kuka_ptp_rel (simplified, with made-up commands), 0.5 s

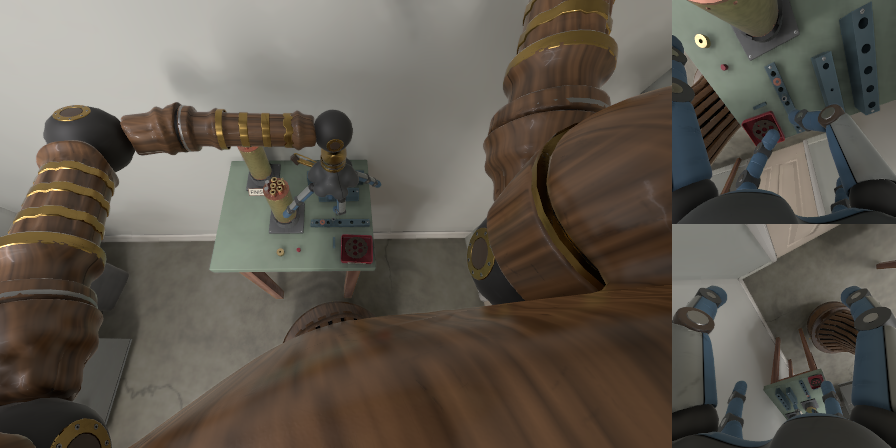R joints 30 107 84 117 72 87 -57, 108 -752 427, 0 0 -100, 0 100 0, 195, tips 0 -110 179, 109 0 179, 0 109 179, -109 0 179. L joints 5 81 -101 109 -102 83 105, 459 -166 159, 0 1 -100, 100 -1 0, 26, tips 0 23 179, 146 0 157, 0 -23 179, -146 0 157. Torso joints 466. Base. Camera 93 -28 828, 39 -16 -91, -37 -93 0

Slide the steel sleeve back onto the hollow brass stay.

R: PTP_REL {A1 0.08, A2 0.02, A3 -0.01, A4 -0.12, A5 -0.05, A6 0.05, A7 0.03}
L: PTP_REL {A1 -1.03, A2 -5.02, A3 -5.50, A4 -4.83, A5 -5.82, A6 -4.70, A7 -1.34}
L: GRIP(26.5)
